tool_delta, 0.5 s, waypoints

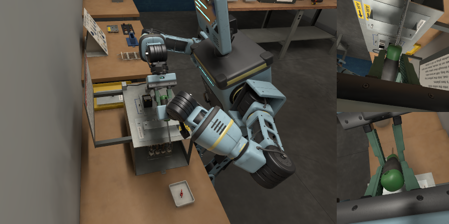R 20 553 663, 19 71 -68, -96 0 -27, 33. L 29 573 632, -17 75 64, -96 1 -27, 30. Base. Camera 1715, 4 66 75, 100 -6 0

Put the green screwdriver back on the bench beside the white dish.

R500499500499500501523 L500500500500500500470 B500500500
